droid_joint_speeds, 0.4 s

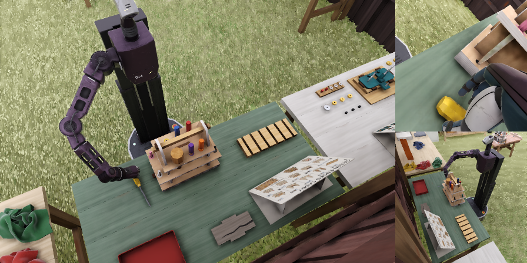R joints 59 53 -96 69 127 -54 -102, 437 -254 31, 0 0 -100, -8 100 0, 26, tips 13 13 104, 13 66 105, 5 37 63, -8 34 56, -18 33 50. Torso joints 781. Base. Camera 994 -180 1300, -43 24 -87, 47 88 1

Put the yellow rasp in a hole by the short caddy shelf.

[-0.08, -0.06, 0.03, -0.11, 0.02, 0.01, -0.08, 0.67, 0.000, 0.000, 0.000, 0.000, 0.000, 0.000, 0.000, 0.000, 0.000, 0.000, 0.000, 0.000, 0.000, 0.000, 0.000, 0.000, 0.000, 0.000, 0.000]
